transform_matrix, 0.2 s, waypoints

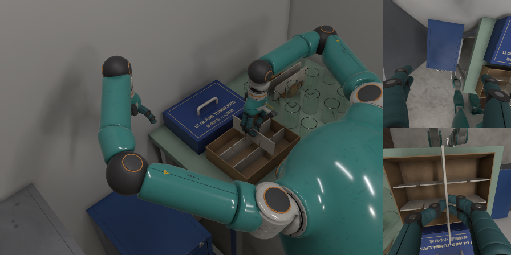R 377 -94 923, 0 10 -100, 8 99 10, 0, tips 0 -8 145, 12 6 147, -12 7 146. L 540 254 1075, 0 0 -100, 0 -100 0, 126, tips 0 75 145, 12 -74 147, -12 -74 147. Base. Camera -235 689 1968, 53 -45 -72, -70 -70 -8
right matrix: -0.997 0.079 0.000 0.377 0.079 0.992 0.098 -0.094 0.008 0.097 -0.995 0.923; gripper: 0.000; thumb: 0.000 -0.008 0.145; index: 0.012 0.006 0.147; middle: -0.012 0.007 0.146
left matrix: 1.000 0.000 -0.001 0.540 0.000 -1.000 -0.001 0.254 -0.001 0.001 -1.000 1.075; gripper: 0.126; thumb: 0.000 0.075 0.145; index: 0.012 -0.074 0.147; middle: -0.012 -0.074 0.147
base: 0.000 0.000 0.000

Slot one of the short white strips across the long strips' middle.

right matrix: -0.997 0.082 -0.002 0.378 0.081 0.992 0.099 -0.096 0.010 0.098 -0.995 0.918; thumb: 0.000 0.005 0.138; index: 0.012 -0.004 0.142; middle: -0.012 -0.003 0.142
